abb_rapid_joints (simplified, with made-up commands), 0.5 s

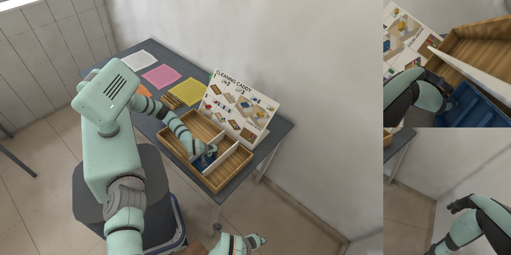R joints -41 94 33 126 81 -53 53, 365 -426 1003, 0 0 -100, 100 0 0, 81, tips 13 -10 103, 18 89 104, 3 90 105. L joints 42 21 -64 102 41 -119 128, 439 39 828, 8 3 -100, -96 -26 -9, 0, tips 13 -32 105, 20 -45 105, 3 -44 106. Torso joints 288. Base. Camera 133 -517 1858, 20 59 -78, 95 -32 0
T_ROB_R: MoveAbsJ [-40.8,93.6,32.9,126.3,81.2,-53.3,52.7], v10, fine, tool0;
T_ROB_R: g_MoveTo 80.6;
T_ROB_R: Set_thumb [12.6,-10.3,103.3];
T_ROB_R: Set_index [17.8,89.0,104.3];
T_ROB_R: Set_middle [3.4,89.6,105.3];
T_ROB_L: MoveAbsJ [42.4,21.1,-63.8,102.5,40.6,-118.9,127.5], v10, fine, tool0;
T_ROB_L: g_MoveTo 0.2;
T_ROB_L: Set_thumb [13.5,-31.6,104.8];
T_ROB_L: Set_index [20.2,-45.3,105.3];
T_ROB_L: Set_middle [3.1,-43.6,105.9];
Set_torso [287.7];
Set_base [0.0,0.0,0.0];

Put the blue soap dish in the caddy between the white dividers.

T_ROB_R: MoveAbsJ [-40.8,93.5,33.0,126.3,81.3,-53.3,52.6], v10, fine, tool0;
T_ROB_L: MoveAbsJ [42.3,21.0,-63.9,102.4,40.5,-118.8,127.6], v10, fine, tool0;
T_ROB_L: g_MoveTo 19.0;
T_ROB_L: Set_thumb [12.4,-23.6,103.8];
T_ROB_L: Set_index [19.3,-55.4,105.2];
T_ROB_L: Set_middle [3.7,-54.9,104.9];
Set_base [0.0,-0.1,0.0];
